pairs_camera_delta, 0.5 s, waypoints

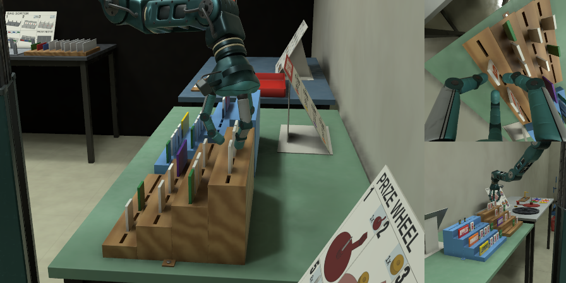R 41 -8 1034, 1 94 35, -39 -31 86, 33, tips 0 -25 153, 21 12 152, -22 13 153. Base. Camera 519, -1 -95 -30

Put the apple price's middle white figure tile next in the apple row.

position x=-1 y=+18 z=-5 rotation rx=-0.1 ry=+0.0 rz=-0.1 grip=+1 thumb thumb_x=+0 thumb_y=+0 thumb_z=+0 index index_x=+1 index_y=+1 index_z=+0 middle middle_x=+0 middle_y=+0 middle_z=+0 | base forward=+0 left=+0 turn_left=+0.0
